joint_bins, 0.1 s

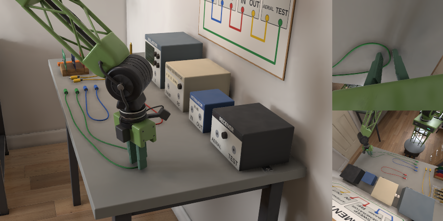R joints 12 57 75 7 45 -56, 1031 -192 804, 7 7 -100, 63 -77 -1, 26. Torso joints 595. Base. Camera 1085 -1071 1344, 1 92 -40, 100 -1 2

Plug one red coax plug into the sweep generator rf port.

128 127 128 131 129 123 64 128 128 128 128
